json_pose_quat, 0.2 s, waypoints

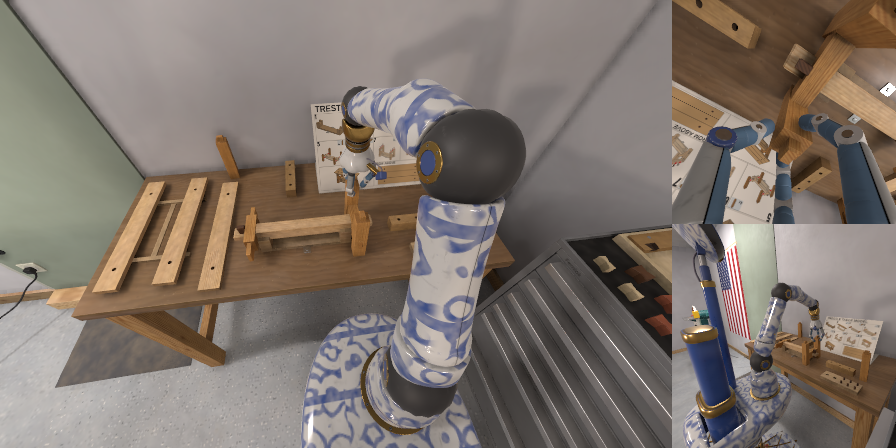R 551 5 155, 15 -6 -99, 1 100 -6, 37, tips 0 -21 147, 25 13 148, -26 14 149. Base. Camera 16 140 643, 63 -9 -77, -14 -99 0
{"arm": {"position": [0.551, 0.005, 0.155], "rotation": [0.074, 0.001, 0.997, -0.029], "gripper": 0.037, "thumb": [0.000, -0.021, 0.147], "index": [0.025, 0.013, 0.148], "middle": [-0.026, 0.014, 0.149]}, "base": [0.000, 0.000, 0.000]}

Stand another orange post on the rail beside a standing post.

{"arm": {"position": [0.551, 0.005, 0.162], "rotation": [0.079, 0.001, 0.996, -0.030], "gripper": 0.043, "thumb": [0.000, -0.026, 0.147], "index": [0.029, 0.016, 0.148], "middle": [-0.029, 0.016, 0.149]}}
